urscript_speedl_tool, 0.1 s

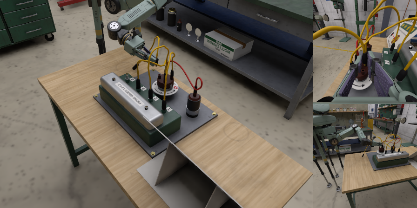R -7 661 1035, 77 30 -57, -60 1 -80, 14. Base. Camera 864, 1 67 74, 100 -1 0

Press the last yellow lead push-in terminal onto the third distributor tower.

speedl(in_tool([-0.085, -0.004, 0.055, -0.04, 0.01, 0.02]), a=5)
rq_move(255)
set_base([0.000, 0.000, 0.00])
